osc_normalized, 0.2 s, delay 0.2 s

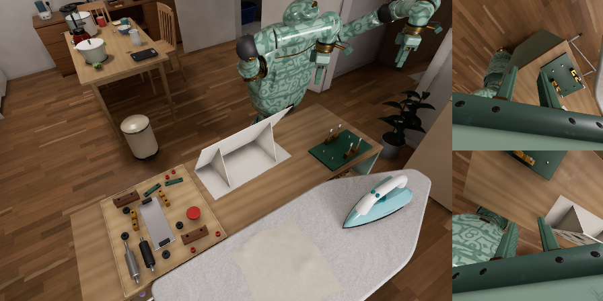R 421 -129 329, 0 0 -100, 69 -73 0, 34. L 525 229 333, -1 -1 -100, 67 -74 0, 34. Base. Camera 1053 -886 889, -62 31 -72, 50 86 -6

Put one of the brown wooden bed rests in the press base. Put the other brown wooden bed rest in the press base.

[0.000, 0.000, 0.000, 0.000, 0.000, 0.000, 0.38, 0.000, 0.000, 0.000, 0.000, 0.000, 0.000, 0.38, -0.005, -0.143, 0.000]
